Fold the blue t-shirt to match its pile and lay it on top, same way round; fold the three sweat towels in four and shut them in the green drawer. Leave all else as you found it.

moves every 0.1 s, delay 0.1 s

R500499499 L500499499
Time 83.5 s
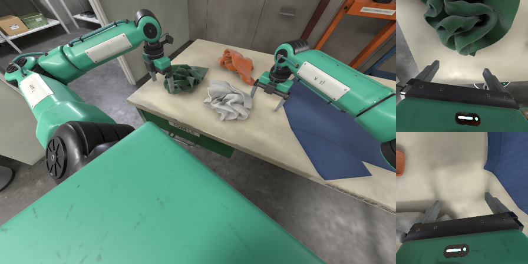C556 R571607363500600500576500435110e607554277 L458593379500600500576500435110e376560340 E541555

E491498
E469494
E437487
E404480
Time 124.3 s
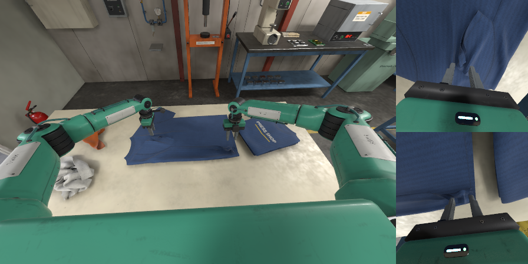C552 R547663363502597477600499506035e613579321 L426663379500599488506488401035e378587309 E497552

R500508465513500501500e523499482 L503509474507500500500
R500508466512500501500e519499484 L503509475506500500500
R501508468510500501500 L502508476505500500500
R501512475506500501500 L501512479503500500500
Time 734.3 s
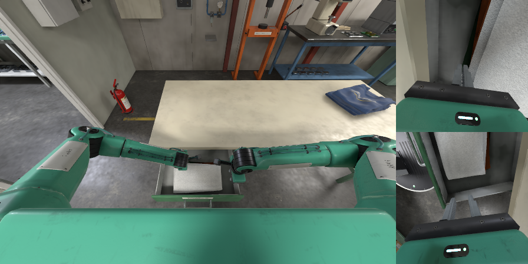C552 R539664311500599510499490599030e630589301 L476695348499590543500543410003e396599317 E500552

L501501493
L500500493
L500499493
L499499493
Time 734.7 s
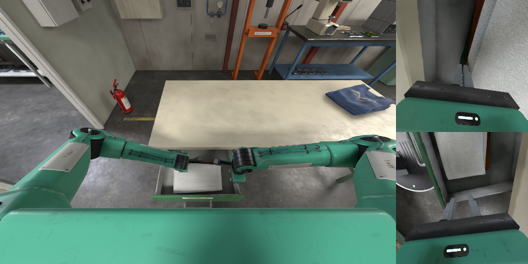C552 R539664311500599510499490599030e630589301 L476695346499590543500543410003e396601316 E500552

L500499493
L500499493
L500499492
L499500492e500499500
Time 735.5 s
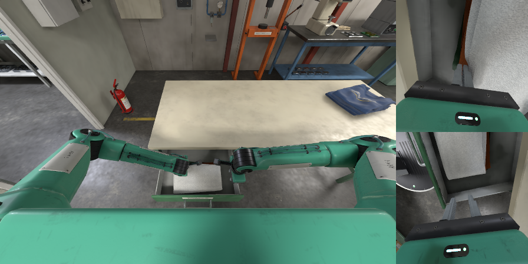C552 R539664311500599510499490599030e630589301 L476695340500590543500543410003e396601316 E500552

hold
L500500502
L500499506
L500499507
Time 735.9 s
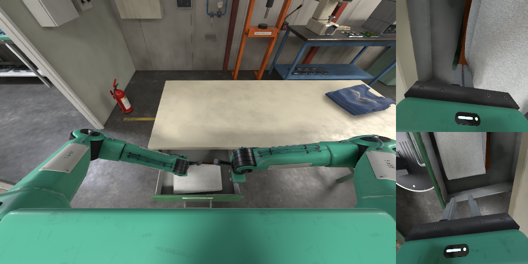C552 R539664311500599510499490599030e630589301 L477696341499590543500543410003e396601316 E500552

L499499507
L499499507
L499499507
L500499507
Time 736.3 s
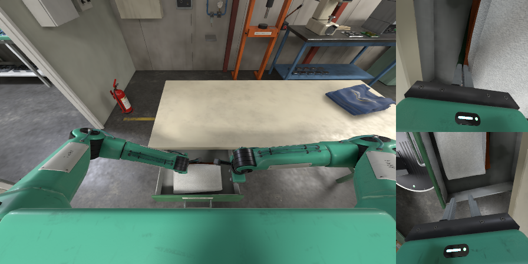C552 R539664311500599510499490599030e630589301 L476695345499590543500543410003e396601316 E500552

L499497506
L498495504
L498493502
L498492502
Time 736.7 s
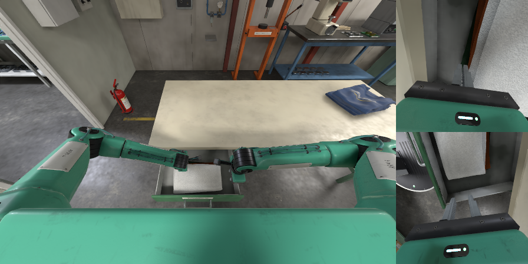C552 R539664311500599510499490599030e630589301 L476694347499590543500543410003e396600317 E500552

L497492502
L497492502
L497493501
L498495501
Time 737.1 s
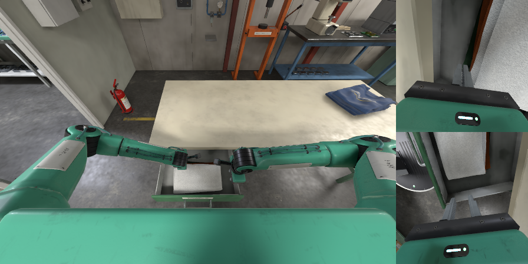C552 R539664311500599510499490599030e630589301 L475691348500590543500543410003e394597317 E500552

hold
hold
hold
L494492494498500500500
L487485489496500500500e486486499
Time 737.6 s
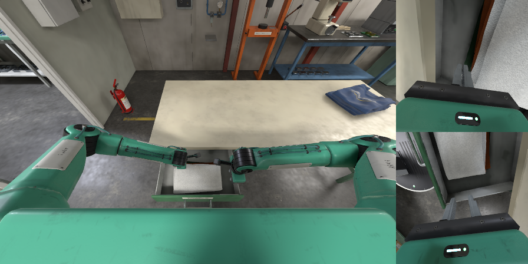C552 R539664311500599510499490599030e630589301 L475690348499590543500543410003e394597317 E500552

L484482487495500499500e483482499
L485483487495500500500
L485483488495500500500
L485482488495500500500
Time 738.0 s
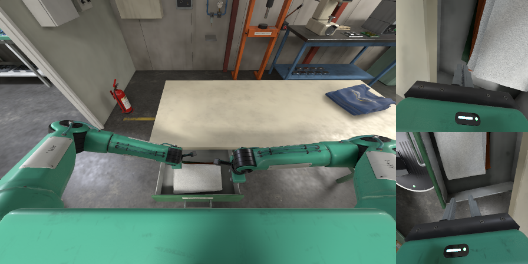C552 R539664311500599510499490599030e630589301 L469683343500593537501537407003e387590316 E500552

L485483488495500500500
L486483488495500500500
L485482488494500500500
L486483488495500500500
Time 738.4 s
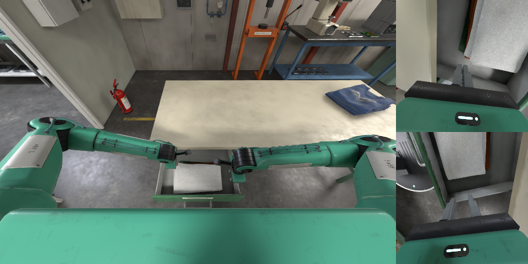C552 R539664311500599510499490599030e630589301 L462675338500596528501528404003e377582313 E500552

L492490492497500500500
hold
L500499500
hold
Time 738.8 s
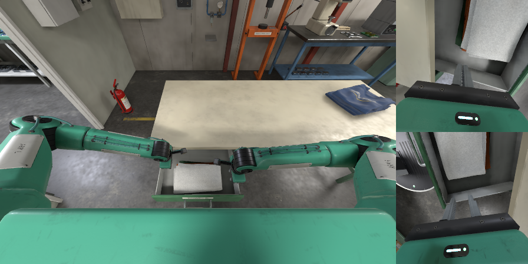C552 R539664311500599510499490599030e630589301 L459672335500597525501525403003e375580312 E500552

R501499499500501500520 L501499497
R504497499500503500500 L507498487501500500500
R509494498499505500500 L513497476
R511492498499505501500 L516497470501500500500e511509505
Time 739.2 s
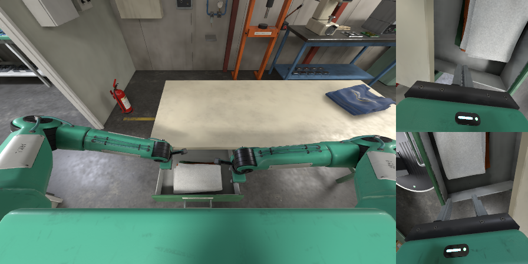C552 R540663311500600510501490600050e631589300 L460671333500597525501525403003e375581312 E500552

R511492498499505501500 L516497469e513509506
R511493498499506500500 L516497470502500500500
R510493498499506500500 L515498470
R510493498499506500500 L515498470501500500500
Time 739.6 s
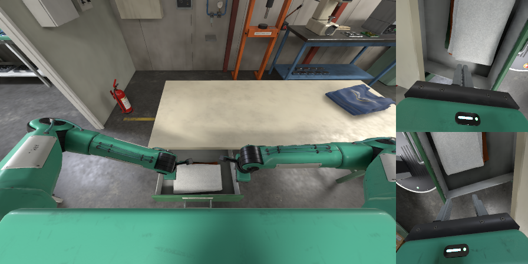C552 R545661311500600508509492599050e635586296 L467670320500596527501527404003e380586314 E500552

R510493498499505500500 L515497470
R511492498498505501500 L516497470501500500500
R512492498498506501500 L516498470502500500500e523516506
R517491497499508500500 L517502472503500500500
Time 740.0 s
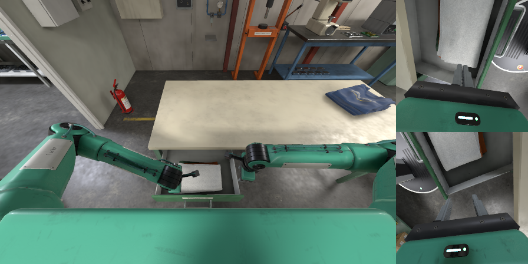C552 R550658310500600506518494598050e639583292 L474669307500596529500529404003e388594316 E500552

R522489497499510500500 L518506474504500500500
R525488497498512500500 L518507474505500500500
R525488496498512500500 L518508474505500500500
R525488496499512500500 L518508475505499500500
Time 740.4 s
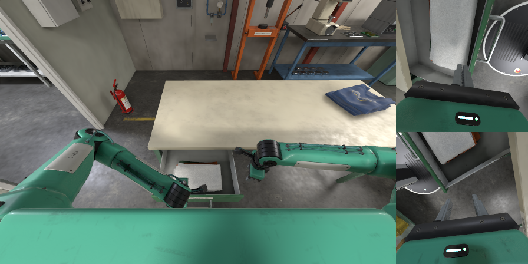C552 R559653309500600503532497595050e646578283 L482672296500594534500534406003e400604317 E500552

R525488496499512500500 L518508475505500500500
R526487496498511500500 L518508475505500500500e534522494
R525487496498511500500 L516509477504500500500
R526488497499512500500 L511513486503500500500
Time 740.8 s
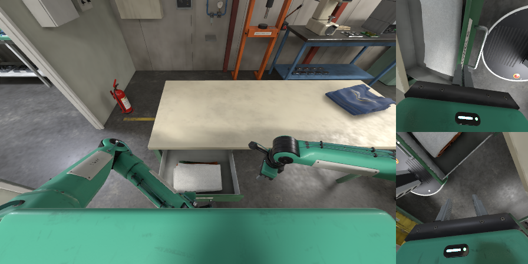C552 R570648308500600501549499587050e653571271 L490676285500591542501542409003e415615314 E500552

R526488498500513500500 L506517495502500500500
R526488498500513500500 L503518500502500500500
R526488498500512500500 L503518501
R527488498500512500500 L503518500501500500500
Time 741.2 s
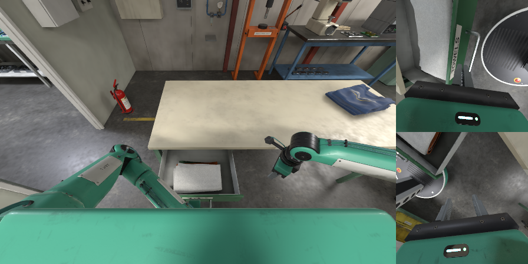C552 R582643307500600500565500576050e657564258 L494683282499589545501545411003e420621311 E500552

R527488498500513500500 L503518500502500500500
R527488497500513499500 L503518499e506505497
R525489498500512499500 L503517499501500499500e506504498
R515493499500507500500 L502510500e504502498
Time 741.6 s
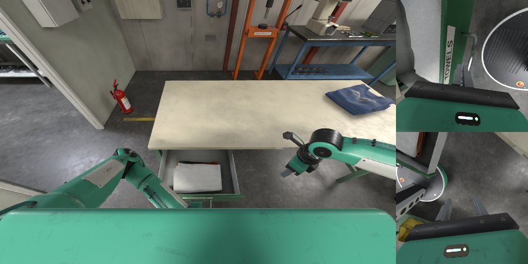C552 R595638307500600500578500562050e660558245 L495691283499588547501547412003e422624309 E500552

hold
R499499499
hold
L499499499501500500500
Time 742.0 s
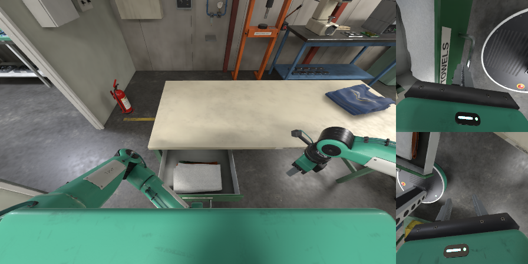C552 R599637307500600500582500557050e660557242 L496694283500588548501548412003e423624308 E500552

hold
hold
R498499498
hold
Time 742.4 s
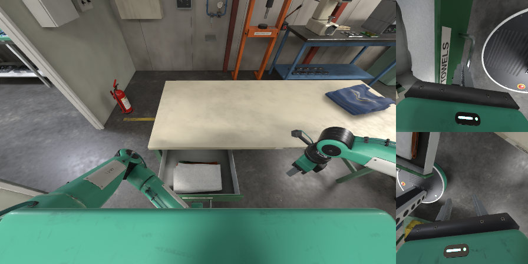C552 R599637307500600500582500557050e660557242 L496694283500588548501548412003e423624308 E500552

hold
hold
L499500503
L499500506
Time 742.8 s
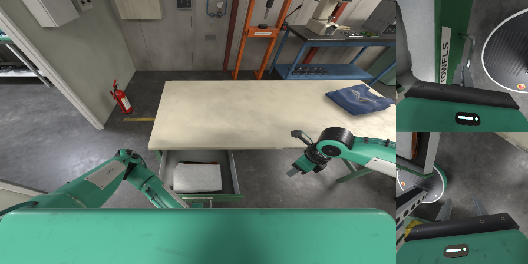C552 R598637307500600500582500557050e660557242 L496694283500588548501548412003e423624308 E500552

L499499506
L500499506501500500500
L500499506
L499499505
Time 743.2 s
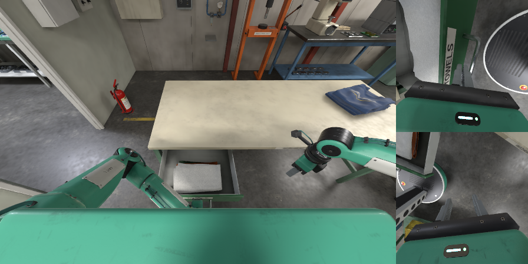C552 R598637307500600500582500557050e660557242 L496694286499587549501549413003e423623309 E500552

L499500505501500500500
L499500505
L499499503
L499499501
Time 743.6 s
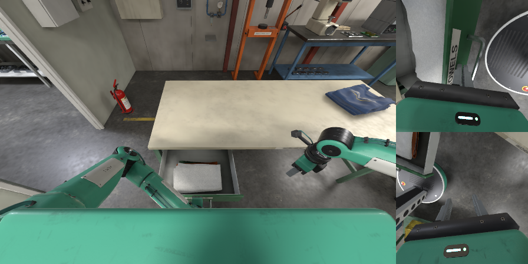C552 R598637307500600500582500557050e660557242 L496694289499587550501550413003e422622310 E500552

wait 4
L499500499
hold
hold
hold
L499499505501500500500
L499499511502500500500
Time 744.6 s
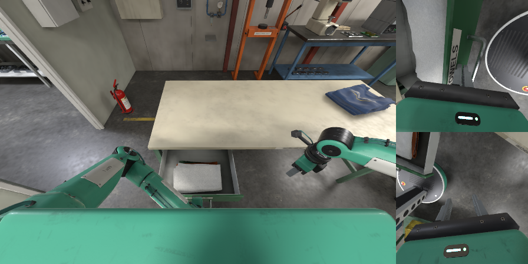C552 R598637307500600500582500557050e660557242 L496694289499587550501550413003e422622310 E500552

L499500514503500500500
R499499500 L499500518503500500500
L499500518503500500500e499492507
L499500518504500500500e500492507
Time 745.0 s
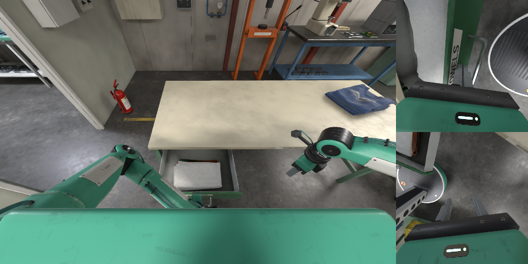C552 R598637307500600500582500557050e660557242 L496694294500586552501552414002e421621312 E500552

L499500517
L499500517503500500500
L499500518504500500500
L499499517
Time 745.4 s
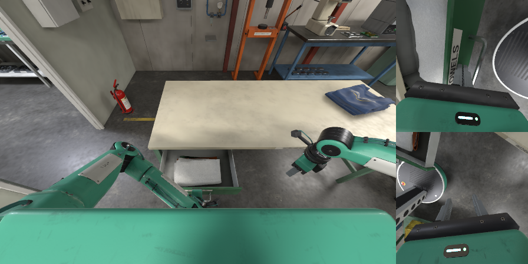C552 R598637307500600500582500557050e660557242 L496694300500584554500554416002e421618314 E500552

L499499512
L499499507502500500500
hold
hold
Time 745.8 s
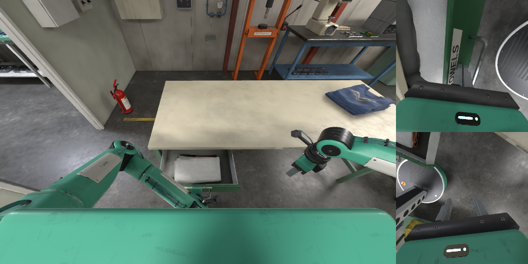C552 R598637307500600500582500557050e660557242 L496694303499583556500556417002e420617314 E500552

L499499510502500500500
L499499517503500500500
L499500522504500500500
L499499522504500500500e500492506
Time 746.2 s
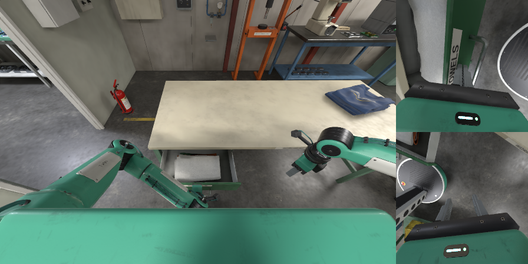C552 R598637307500600500582500557050e660557242 L496694306500582557500557418002e420617315 E500552

L499499521504500500500e501492506
L499499520504500500500e500493505
L499499521504500500500e499494505
L499499521e499494505
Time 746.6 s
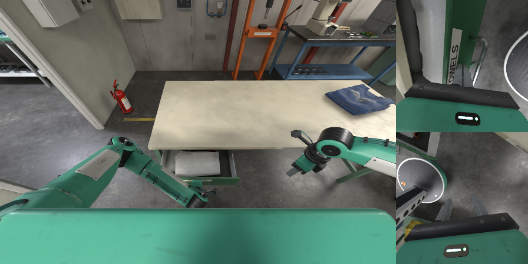C552 R598637307500600500582500557050e660557242 L496694313500580560500560420002e419614317 E500552

L499499521503500500500e499494504
L499499521504500500500e500495503
L499499521504499500500e500495503
L499499520504499500500e500495504
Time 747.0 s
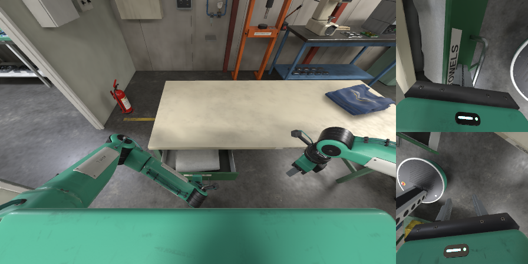C552 R598637307500600500582500557050e660557242 L496694321499578563500563422002e419612318 E500552

L499499521504500500500e500494504
L499499521504500500500e500494504
L499499521504500500500
L499499520
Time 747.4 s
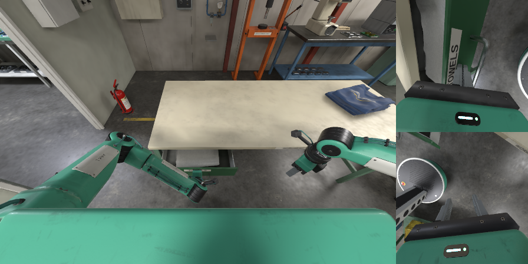C552 R598637307500600500582500557050e660557242 L496694328499575566500566425002e419610319 E500552

L499499521503500499500
L499499521504500499500
L499499521504500500500
L499499520503500500500
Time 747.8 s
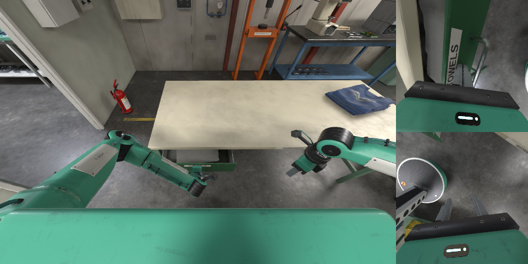C552 R598637307500600500582500557050e660557242 L496694335500573569501569427002e418609320 E500552

L499499514503500500500
hold
hold
L499499509e502495504
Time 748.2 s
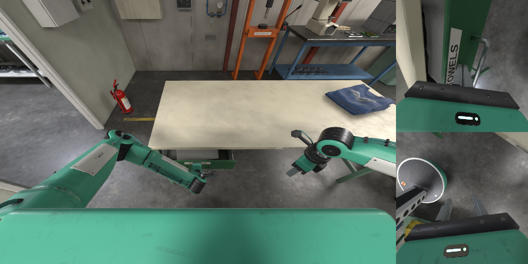C552 R598637307500600500582500557050e660557242 L496694339500571570501570429002e419608320 E500552

L499499515
L499499518502500500500
L499499517
L499499517502500500500
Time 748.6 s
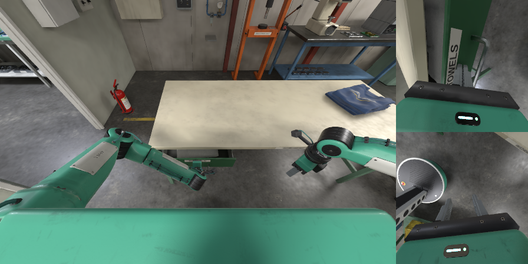C552 R598636307500600500582500557050e660557242 L496694343499571571501571429002e419607321 E500552

L499499518502500500500
L499499518502500500500
L499499518
L499499517502500500500
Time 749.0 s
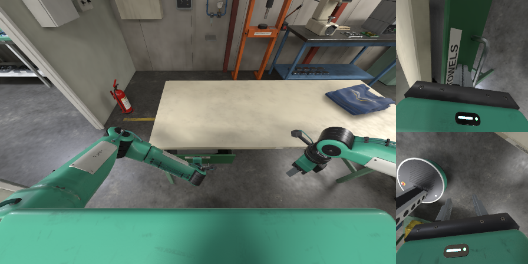C552 R598636307500600500582500557050e660557242 L496694349499570572501572430002e419606322 E500552

L499499517e503494503
L499499517
L499499516502500500500
L499499512
